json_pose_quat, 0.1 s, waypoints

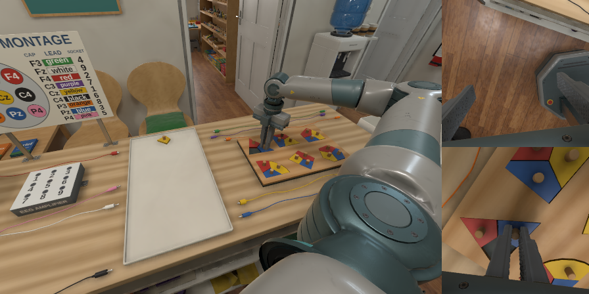R 410 -617 37, 0 0 -100, -100 -2 0, 12. L 390 410 228, 0 0 -100, 0 -100 0, 128. Base. Head -45 41. Camera 112 -60 554, 53 -53 -66, -71 -71 0
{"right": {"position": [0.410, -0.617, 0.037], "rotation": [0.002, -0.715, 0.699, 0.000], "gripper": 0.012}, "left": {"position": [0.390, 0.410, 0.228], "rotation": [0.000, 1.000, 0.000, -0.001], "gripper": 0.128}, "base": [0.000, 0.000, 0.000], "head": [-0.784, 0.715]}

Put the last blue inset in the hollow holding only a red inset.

{"right": {"position": [0.410, -0.618, 0.036], "rotation": [-0.002, -0.718, 0.696, 0.000], "gripper": 0.028}, "left": {"position": [0.390, 0.409, 0.229]}, "head": [-0.783, 0.715]}
